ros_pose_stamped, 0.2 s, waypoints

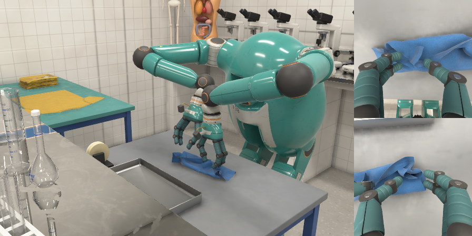R 399 -77 66, 44 0 -90, 0 -100 0, 40, tips 0 -29 145, 12 28 147, -12 28 146. L 393 58 38, 0 0 -100, 0 -100 0, 40, tips 0 29 146, 12 -28 146, -12 -28 147. Base. Camera 1178 817 556, -61 -73 -31, -77 64 -1
right_pose: {position: {x: 0.3986, y: -0.0766, z: 0.0664}, orientation: {x: -0.974, y: 0.001, z: -0.227, w: 0.001}}
right_gripper: {position: 0.0396}
right_thumb: {thumb_x: 0.0000, thumb_y: -0.0288, thumb_z: 0.1450}
right_index: {index_x: 0.0115, index_y: 0.0281, index_z: 0.1465}
right_middle: {middle_x: -0.0115, middle_y: 0.0277, middle_z: 0.1463}
left_pose: {position: {x: 0.3933, y: 0.0577, z: 0.0380}, orientation: {x: -1.000, y: 0.001, z: 0.000, w: 0.000}}
left_gripper: {position: 0.0398}
left_thumb: {thumb_x: 0.0000, thumb_y: 0.0290, thumb_z: 0.1456}
left_index: {index_x: 0.0115, index_y: -0.0279, index_z: 0.1463}
left_middle: {middle_x: -0.0115, middle_y: -0.0279, middle_z: 0.1466}
base: {forward: 0.0000, left: 0.0000, turn_left: 0.000}

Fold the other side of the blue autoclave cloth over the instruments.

right_pose: {position: {x: 0.4140, y: -0.0751, z: 0.0726}, orientation: {x: -0.989, y: 0.001, z: -0.146, w: 0.001}}
right_gripper: {position: 0.0398}
right_thumb: {thumb_x: 0.0000, thumb_y: -0.0289, thumb_z: 0.1450}
right_index: {index_x: 0.0115, index_y: 0.0282, index_z: 0.1465}
right_middle: {middle_x: -0.0115, middle_y: 0.0278, middle_z: 0.1463}
left_pose: {position: {x: 0.3933, y: 0.0576, z: 0.0376}, orientation: {x: -1.000, y: 0.002, z: 0.000, w: 0.000}}
left_thumb: {thumb_x: 0.0000, thumb_y: 0.0287, thumb_z: 0.1456}
left_index: {index_x: 0.0115, index_y: -0.0285, index_z: 0.1463}
left_middle: {middle_x: -0.0115, middle_y: -0.0275, middle_z: 0.1465}
base: {forward: -0.0001, left: 0.0000, turn_left: 0.000}
